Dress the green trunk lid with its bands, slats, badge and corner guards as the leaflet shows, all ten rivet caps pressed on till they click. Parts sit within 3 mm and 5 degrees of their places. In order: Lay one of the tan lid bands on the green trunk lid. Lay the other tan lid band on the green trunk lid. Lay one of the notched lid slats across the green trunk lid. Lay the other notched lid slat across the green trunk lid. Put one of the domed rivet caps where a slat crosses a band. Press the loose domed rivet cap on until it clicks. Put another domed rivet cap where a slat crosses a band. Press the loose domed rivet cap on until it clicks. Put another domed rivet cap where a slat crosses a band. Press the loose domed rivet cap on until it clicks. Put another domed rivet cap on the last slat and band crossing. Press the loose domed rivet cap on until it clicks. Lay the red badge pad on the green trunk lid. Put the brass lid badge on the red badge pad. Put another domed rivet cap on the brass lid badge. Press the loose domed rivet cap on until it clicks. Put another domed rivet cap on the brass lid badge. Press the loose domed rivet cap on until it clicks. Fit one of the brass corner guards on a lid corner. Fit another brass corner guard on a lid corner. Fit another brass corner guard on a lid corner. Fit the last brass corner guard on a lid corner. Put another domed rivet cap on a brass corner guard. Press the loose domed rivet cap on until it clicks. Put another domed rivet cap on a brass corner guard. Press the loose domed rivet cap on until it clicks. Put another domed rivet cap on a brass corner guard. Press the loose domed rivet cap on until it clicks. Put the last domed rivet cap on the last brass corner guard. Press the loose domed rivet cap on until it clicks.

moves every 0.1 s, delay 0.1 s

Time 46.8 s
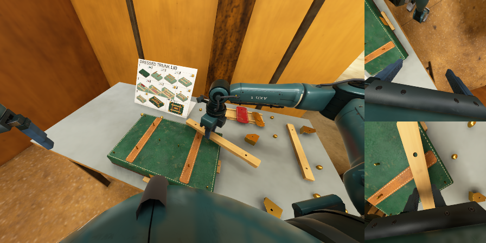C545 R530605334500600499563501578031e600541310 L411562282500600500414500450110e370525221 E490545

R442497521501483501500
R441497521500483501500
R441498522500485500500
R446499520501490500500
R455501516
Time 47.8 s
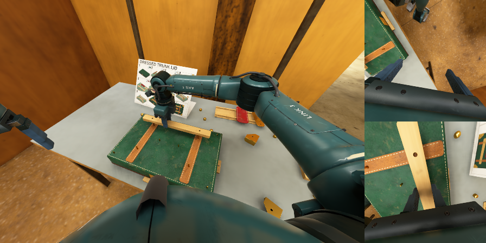C545 R484605350500600500532500595031e553543321 L411563282500600500414500450110e370525221 E490545

R500500500
hold
hold
hold
R500501500
R500503500
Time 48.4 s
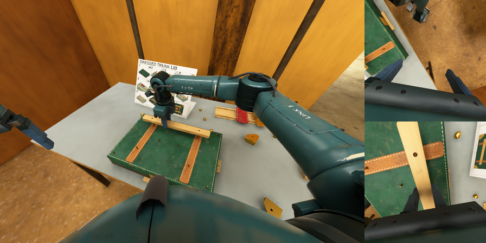C545 R484606350500600500532500595031e552543321 L411563282500600500414500450110e370525221 E490545

R500505500
R500505500
R500505500
R500505500
R500505500
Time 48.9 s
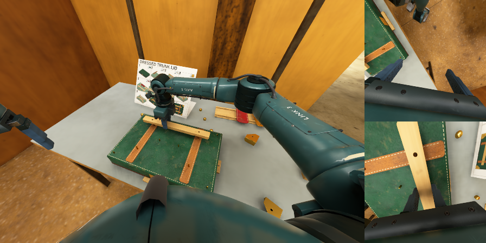C545 R483608350500600500532500595031e552544320 L411563282500600500414500450110e370525221 E490545

R500505500
R500505500
R500505500
R500505500
R500505500
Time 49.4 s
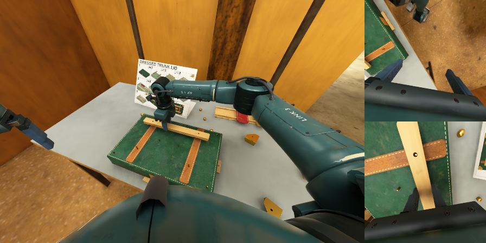C545 R483611350500600500532500595031e551546320 L411563282500600500414500450110e370525221 E490545

R501505500
R501505499
R500506499
R500506500
R500505500
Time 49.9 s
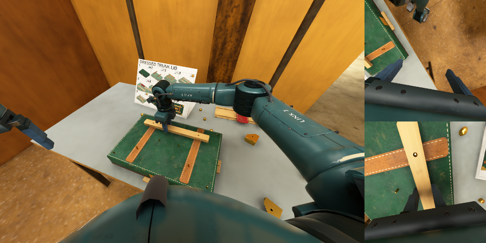C545 R483614350500600500532500595031e551547320 L411563282500600500414500450110e370525221 E490545

R500505500
hold
R500501500
hold
hold
R500501500500500500513
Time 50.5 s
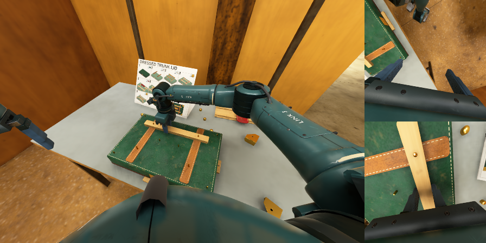C545 R483616350500600500532500595031e551548320 L411563282500600500414500450110e370525221 E490545

hold
hold
hold
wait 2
R500492500
R502483500
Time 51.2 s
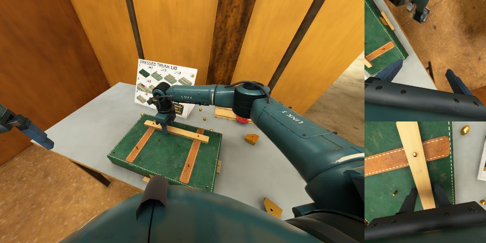C545 R484616350500600500532500595044e551548320 L411563282500600500414500450110e370525221 E490545

R510471500500503500500
R521465499500507500500
R538474499500510500500
R553490498500513500500
R561502498499515500500
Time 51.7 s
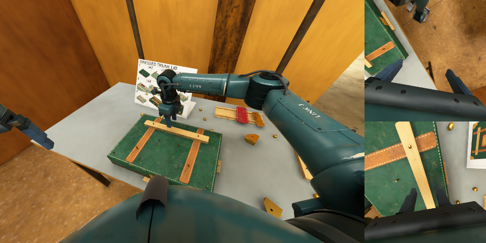C545 R490604350500600500538500592044e562542321 L411563282500600500414500450110e371525221 E490545

R563506498499516500500
R561509497499517499500
R561509497500518499500
R561509497500519500500e549497478
R560508497500519500500e546498475
